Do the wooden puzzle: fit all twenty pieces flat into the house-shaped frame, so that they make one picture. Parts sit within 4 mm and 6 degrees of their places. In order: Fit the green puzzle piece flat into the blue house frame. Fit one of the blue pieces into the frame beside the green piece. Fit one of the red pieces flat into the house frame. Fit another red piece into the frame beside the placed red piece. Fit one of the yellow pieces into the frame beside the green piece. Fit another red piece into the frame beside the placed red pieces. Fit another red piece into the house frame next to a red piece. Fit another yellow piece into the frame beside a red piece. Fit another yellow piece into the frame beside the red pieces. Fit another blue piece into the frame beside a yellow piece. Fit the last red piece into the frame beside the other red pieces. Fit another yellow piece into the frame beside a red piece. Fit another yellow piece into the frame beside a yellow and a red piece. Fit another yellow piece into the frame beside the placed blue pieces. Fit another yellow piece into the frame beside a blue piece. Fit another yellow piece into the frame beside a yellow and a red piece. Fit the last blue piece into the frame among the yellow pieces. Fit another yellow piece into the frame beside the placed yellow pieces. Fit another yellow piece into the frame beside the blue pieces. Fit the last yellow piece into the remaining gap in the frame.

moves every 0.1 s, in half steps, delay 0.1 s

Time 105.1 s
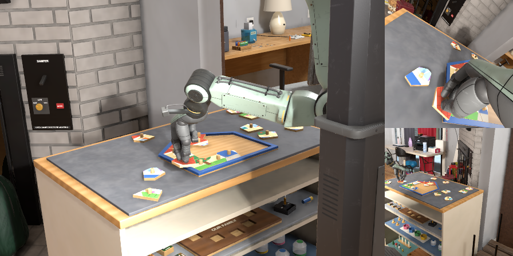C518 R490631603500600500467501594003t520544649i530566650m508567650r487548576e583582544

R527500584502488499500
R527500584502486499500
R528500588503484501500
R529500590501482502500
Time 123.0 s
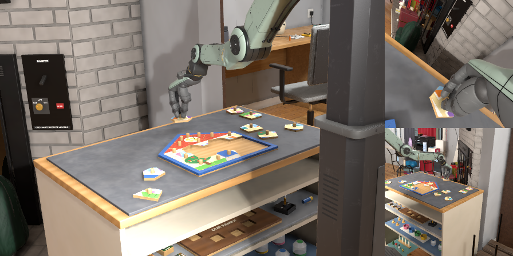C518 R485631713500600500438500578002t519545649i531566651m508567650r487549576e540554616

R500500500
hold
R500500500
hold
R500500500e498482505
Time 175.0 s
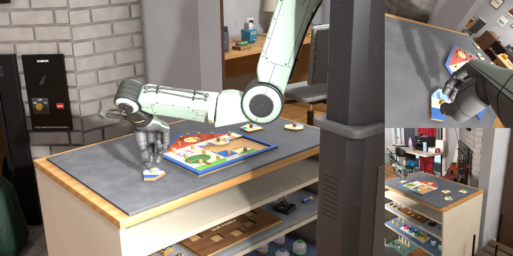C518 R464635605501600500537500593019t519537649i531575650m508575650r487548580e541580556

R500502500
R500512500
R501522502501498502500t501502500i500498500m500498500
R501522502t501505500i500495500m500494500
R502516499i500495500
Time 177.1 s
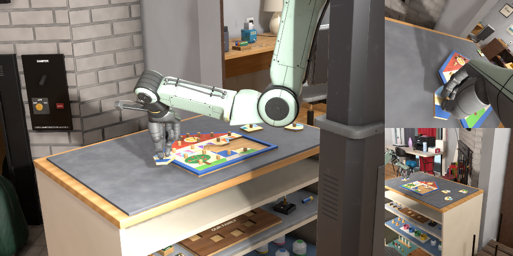C518 R474631614500600500522500598003t520544648i531565650m508566650r487549576e551582555

R568496559502472499500
R568498559502472499500
R569500561502472499500
R569502561501472502500
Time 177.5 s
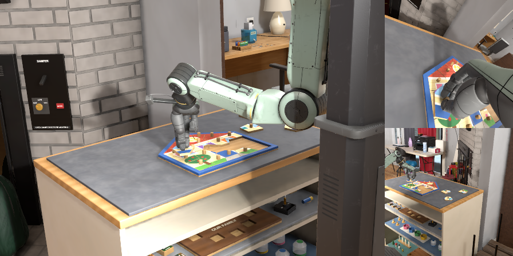C518 R490630627500600500500500600003t520544648i531565650m508566650r487549576e564583552

R566500560501472502500
R565500557502474499500
R558502553502476499500
R553508546502478499500
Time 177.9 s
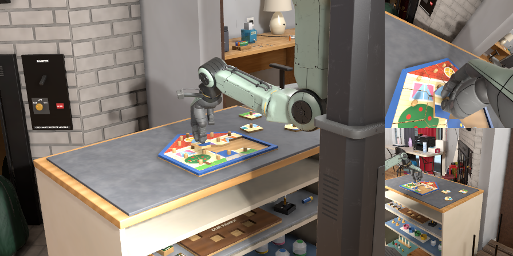C518 R504630641500600499479501598003t520544648i531565650m508566650r487549576e570583547

R540514535502484499500
R528518525502490499500
R517520514502494499500
R508520508500496500500
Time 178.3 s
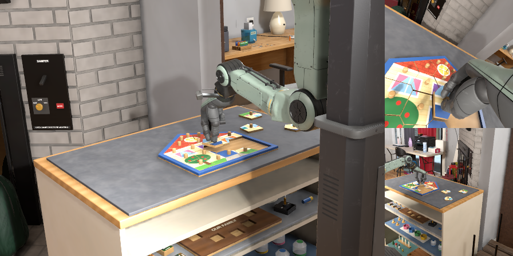C518 R512634648500600500468500595003t520544648i531565650m508566650r487549576e570583547

R503514503
hold
R499500498502500499500
hold
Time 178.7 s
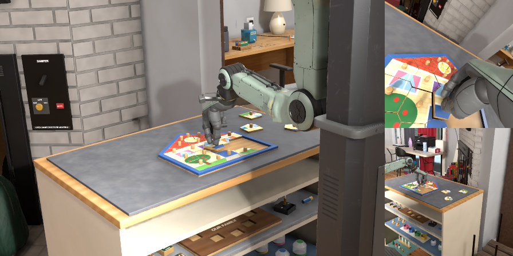C518 R513636648500600500467500594003t520544648i531565650m508566650r487549576e569583547

hold
R500502500
R500506500
R500508500
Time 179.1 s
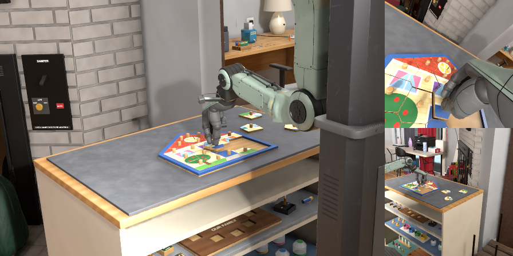C518 R513636648500600500467500594003t520544648i531565650m508566650r487549576e570583546

R500508500
R499508498
R497508499
R497506499
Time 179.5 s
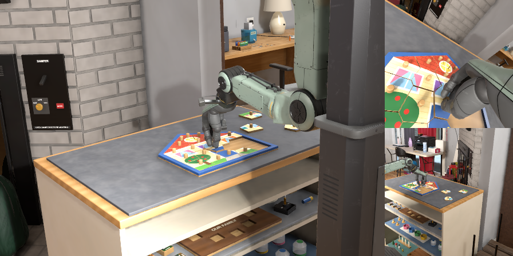C518 R513638648500600500467500594003t520544648i531565650m508566650r487549576e570583546

R500504500
R500502500
hold
hold
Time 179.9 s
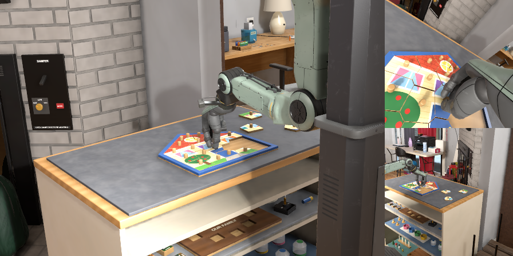C518 R512639648500600500467500594003t520544648i531565650m508566650r487549576e570583546

hold
Rt500501500
Rt500501500m500499500
R500498500t500499500i500501500m500501500
hold
Rt500498500i500502500m500502500
Rt500498500i500502500m500502500
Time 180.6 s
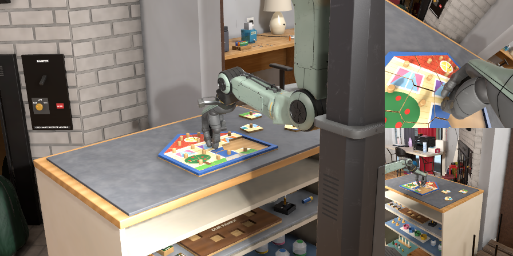C518 R512639648500600500467500594005t520543648i531566650m508567650r487549576e570583546

Rt500496500i500504500m500504500
Rt500498500i500504500
Ri500504500m500504500r500499502
Rr500499503
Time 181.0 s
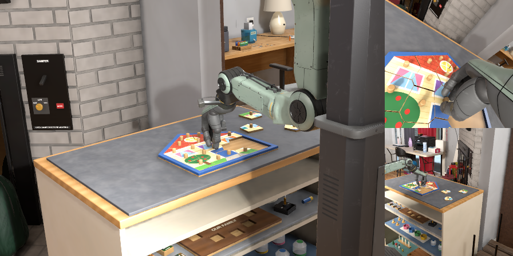C518 R512639648500600500467500594012t520540648i531571650m508571650r487549576e570583546

R500496500
R500492500r500500502
R500484500
R500474500
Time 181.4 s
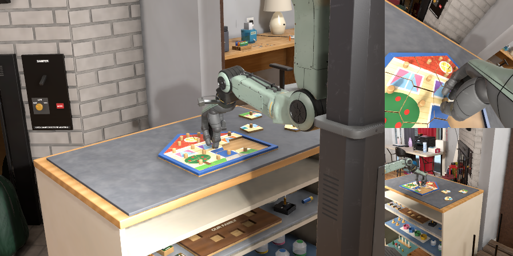C518 R512638648500600500467500594014t520540648i531572650m508573650r487548579e570583546

R505472506498502501500t500498500i500503500m500502499
R516478521498506501500
R529484540500514500500t500498500m500502500
R540488561500522500500
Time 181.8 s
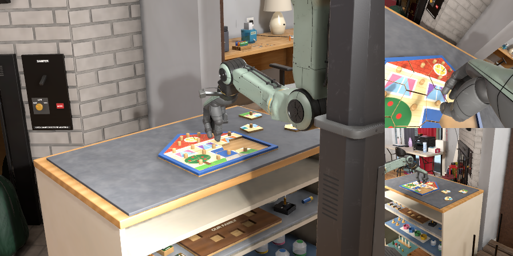C518 R515632651500600500471500596018t520538648i531575650m508575649r487548579e569584548

R549492575500526500500
R557494584502528499500
R561496589501530497500
R561498589499532498500
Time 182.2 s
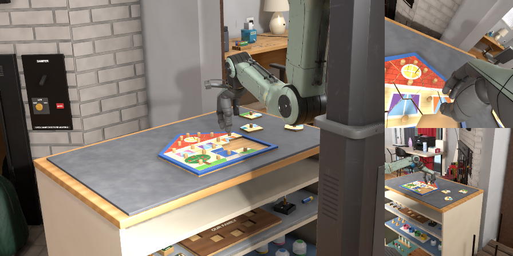C518 R526631668499600500490500600019t519537649i531575650m508575650r487549579e565583557

R561504589502532499500
R561510589502532499500
R560514585501530497500
R555512579501528497500
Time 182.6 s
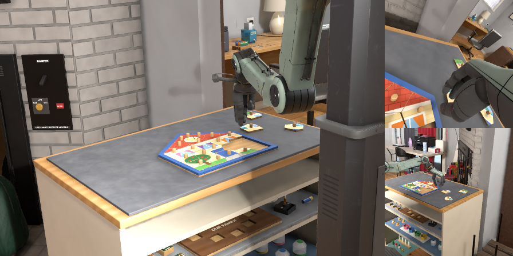C518 R540632688499600499515501599019t519537649i531575650m508575650r487549579e562581572

R544512564502522499500
R529514546502516499500
R516512526502510499500
R506504508
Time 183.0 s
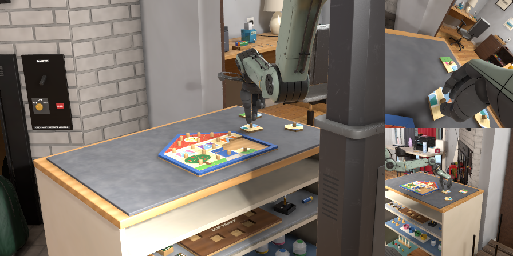C518 R548635701499600499530501596019t519537649i531575650m508575650r487549579e561577586

hold
hold
hold
R498512501
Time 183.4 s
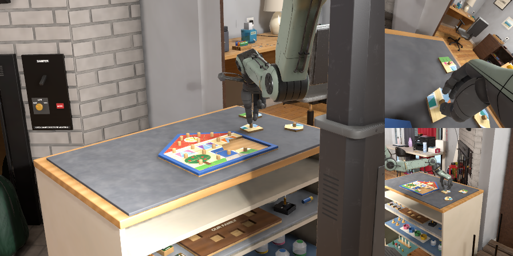C518 R549635701499600500530500595019t519537649i531575650m508575650r487549579e561576587

R497522499t500502500i499499500m500498500
R499522498t500505500i499496500m500495500
R500518500i500496500m500495500
R500510500t500504500i500496500m500495500
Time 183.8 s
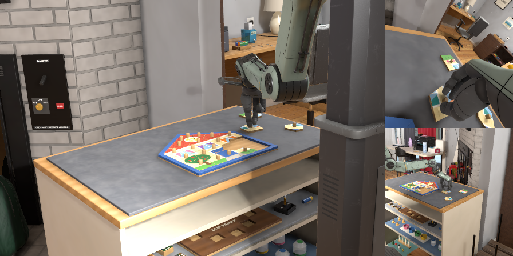C518 R548639701499600500530500595013t520540649i530573650m508572650r487549579e560576587

Rt500504500i500496500m500495500
R500500500t500504500i500496500m500495500
Rt500504500i500496500m500494500
Rt500499500i500495500m500500499
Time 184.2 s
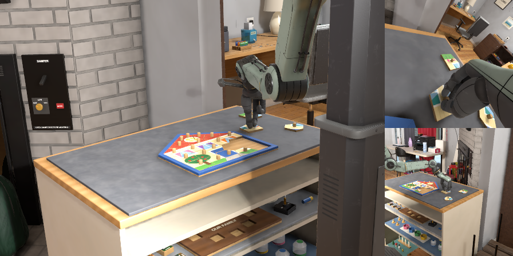C518 R548640701499600500530500595004t520544649i531568650m508567651r487549579e560576587

Ri500495500
R500496500t500502499i500500499m500498499
R500492500t500505499i500501500m500496500r500500499
R500484500r500500498
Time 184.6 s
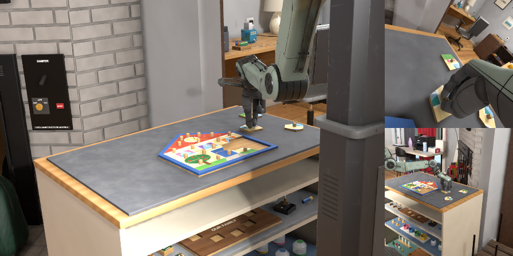C518 R548640701499600500530500595004t520543649i531565650m508566650r487549579e560576587

R501476497499498498500r500500497
R499472494501494497500i499498499
R496472491500488500500r500500498
R493476485500480500500
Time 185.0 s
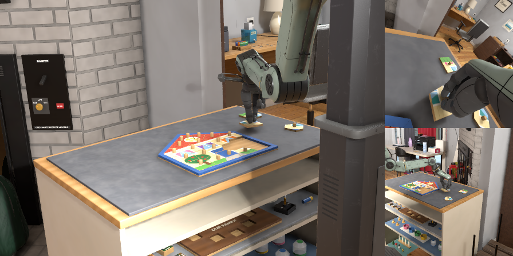C518 R548635700500600500527500596002t520545649i531566650m508566651r487549576e561577586

R494480481500472500500
R493488475500468500500
R493492475500464500500
R492498473498464501500
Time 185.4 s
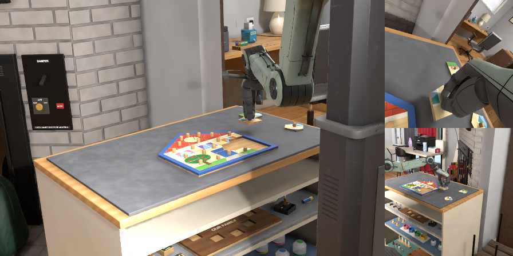C518 R547631696501600501505499600002t520544649i530566650m508565651r487549576e563579581

R492500473499464503500
R490500474501464502500
R491500475500464500500
R492500473500464500500
